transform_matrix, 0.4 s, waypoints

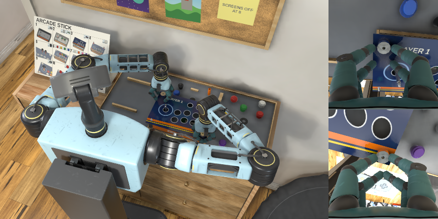R 313 -314 88, 0 0 -100, 23 -97 0, 17, tips 18 -17 131, 19 16 131, -19 5 127, -19 -5 127. L 483 -85 89, 0 0 -100, 0 -100 0, 28, tips 18 22 131, 19 -22 131, -19 -22 131, -19 22 131. Base. Camera -392 -354 1227, 57 17 -81, 26 -96 -1
right matrix: 0.974 0.226 -0.003 0.313 0.226 -0.974 0.001 -0.314 -0.003 -0.002 -1.000 0.088; gripper: 0.017; thumb: 0.018 -0.017 0.131; index: 0.019 0.016 0.131; middle: -0.019 0.005 0.127; ring: -0.019 -0.005 0.127
left matrix: 1.000 -0.002 0.002 0.483 -0.002 -1.000 -0.003 -0.085 0.003 0.003 -1.000 0.089; gripper: 0.028; thumb: 0.018 0.022 0.131; index: 0.019 -0.022 0.131; middle: -0.019 -0.022 0.131; ring: -0.019 0.022 0.131
base: 0.000 0.000 0.000

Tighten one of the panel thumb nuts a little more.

right matrix: 0.976 0.219 -0.002 0.313 0.219 -0.976 0.002 -0.314 -0.001 -0.002 -1.000 0.089; gripper: 0.002; thumb: 0.019 0.000 0.124; index: 0.017 -0.012 0.116; middle: -0.019 -0.008 0.120; ring: -0.019 0.008 0.120
left matrix: 0.902 0.432 0.003 0.484 0.432 -0.902 0.000 -0.093 0.003 0.002 -1.000 0.089; gripper: 0.016; thumb: 0.018 0.020 0.131; index: 0.019 -0.013 0.131; middle: -0.019 -0.016 0.131; ring: -0.019 0.014 0.131
